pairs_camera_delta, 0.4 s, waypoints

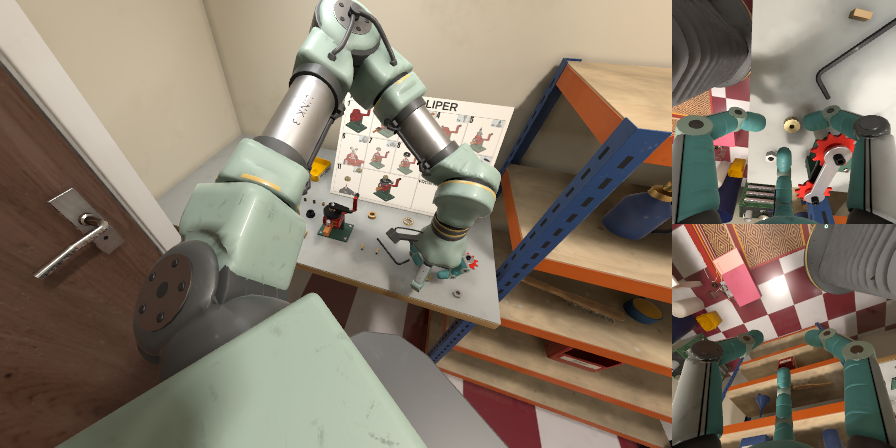R 453 335 47, 1 69 72, -34 -68 65, 55, tips 0 -35 147, 30 18 147, -31 18 147. L 198 112 547, 0 69 72, -34 -68 65, 44, tips 0 31 133, 26 -15 133, -26 -15 132. Base. Head 55 46. Camera 503, 0 -69 -72

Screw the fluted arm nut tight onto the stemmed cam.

R: position x=+0 y=+0 z=+0 grip=+1 thumb thumb_x=+0 thumb_y=+0 thumb_z=+0 index index_x=+0 index_y=+1 index_z=+0 middle middle_x=+0 middle_y=+0 middle_z=+0 | L: position x=+0 y=+16 z=+20 rotation rx=+0.0 ry=-0.3 rz=-0.4 index index_x=+0 index_y=+0 index_z=+0 middle middle_x=+0 middle_y=+0 middle_z=+0 | base forward=+0 left=+0 turn_left=+0.0 | head pan=-0.2 tilt=+0.0
